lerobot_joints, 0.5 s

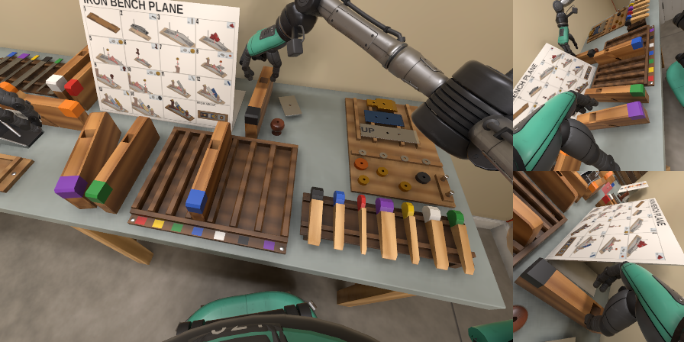R joints 80 24 -64 55 84 -61 -51, 686 -110 906, 20 -8 -98, 37 93 -1, 46, tips 15 16 125, 24 77 126, 7 77 126, -10 40 66, -21 39 60. L joints 35 59 -1 88 94 -100 -60, 467 401 969, 0 0 -100, -34 94 0, 96, tips 15 12 123, 21 -106 124, 4 -106 125, -13 -107 122, -28 -104 102. Torso joints 237. Base. Camera 133 -11 1276, 55 -9 -83, -14 -99 2
{"right_j1.pos": 79.9, "right_j2.pos": 23.9, "right_j3.pos": -63.9, "right_j4.pos": 54.6, "right_j5.pos": 84.4, "right_j6.pos": -61.2, "right_j7.pos": -50.7, "right_grip.pos": 48, "right_thumb_x.pos": 14.8, "right_thumb_y.pos": 16.4, "right_thumb_z.pos": 124.5, "right_index_x.pos": 23.7, "right_index_y.pos": 77.2, "right_index_z.pos": 125.7, "right_middle_x.pos": 6.8, "right_middle_y.pos": 77.4, "right_middle_z.pos": 125.6, "right_ring_x.pos": -9.8, "right_ring_y.pos": 40.3, "right_ring_z.pos": 65.8, "right_little_x.pos": -21.5, "right_little_y.pos": 38.9, "right_little_z.pos": 59.8, "left_j1.pos": 35.2, "left_j2.pos": 59.2, "left_j3.pos": -0.9, "left_j4.pos": 87.9, "left_j5.pos": 94.1, "left_j6.pos": -99.9, "left_j7.pos": -60.4, "left_grip.pos": 100, "left_thumb_x.pos": 15.0, "left_thumb_y.pos": 12.0, "left_thumb_z.pos": 123.1, "left_index_x.pos": 21.1, "left_index_y.pos": -105.6, "left_index_z.pos": 124.2, "left_middle_x.pos": 4.0, "left_middle_y.pos": -106.2, "left_middle_z.pos": 125.3, "left_ring_x.pos": -12.5, "left_ring_y.pos": -106.9, "left_ring_z.pos": 121.5, "left_little_x.pos": -28.1, "left_little_y.pos": -104.4, "left_little_z.pos": 102.2, "t1.pos": 237.3, "forward.pos": 0.0, "left.pos": 0.0, "turn_left.pos": 0.0}

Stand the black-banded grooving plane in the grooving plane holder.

{"right_j1.pos": 79.1, "right_j2.pos": 23.5, "right_j3.pos": -66.4, "right_j4.pos": 53.3, "right_j5.pos": 85.9, "right_j6.pos": -58.2, "right_j7.pos": -51.9, "right_grip.pos": 48, "right_thumb_x.pos": 14.9, "right_thumb_y.pos": 16.1, "right_thumb_z.pos": 124.5, "right_index_x.pos": 23.5, "right_index_y.pos": 76.9, "right_index_z.pos": 125.7, "right_middle_x.pos": 6.7, "right_middle_y.pos": 76.9, "right_middle_z.pos": 125.6, "right_ring_x.pos": -9.8, "right_ring_y.pos": 40.3, "right_ring_z.pos": 65.8, "right_little_x.pos": -21.6, "right_little_y.pos": 38.9, "right_little_z.pos": 59.6, "left_j1.pos": 35.2, "left_j2.pos": 59.2, "left_j3.pos": -0.9, "left_j4.pos": 87.9, "left_j5.pos": 94.1, "left_j6.pos": -100.0, "left_j7.pos": -60.3, "left_grip.pos": 100, "left_thumb_x.pos": 15.0, "left_thumb_y.pos": 12.0, "left_thumb_z.pos": 123.1, "left_index_x.pos": 21.1, "left_index_y.pos": -105.6, "left_index_z.pos": 124.2, "left_middle_x.pos": 3.9, "left_middle_y.pos": -106.2, "left_middle_z.pos": 125.3, "left_ring_x.pos": -12.6, "left_ring_y.pos": -106.9, "left_ring_z.pos": 121.5, "left_little_x.pos": -28.2, "left_little_y.pos": -104.4, "left_little_z.pos": 102.2, "t1.pos": 237.1, "forward.pos": 0.0, "left.pos": 0.0, "turn_left.pos": 0.0}
